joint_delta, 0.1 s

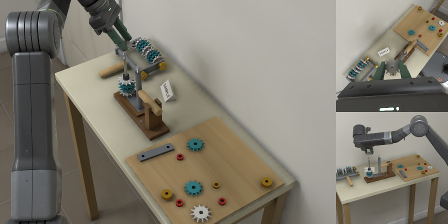R joints -39 56 42 -32 92 -73, 674 283 236, 22 -50 -84, -91 -41 1, 37. Torso joints 492. Camera -207 -527 1102, 58 43 -70, 59 -80 0

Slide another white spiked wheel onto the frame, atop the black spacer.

R496513497501491509490
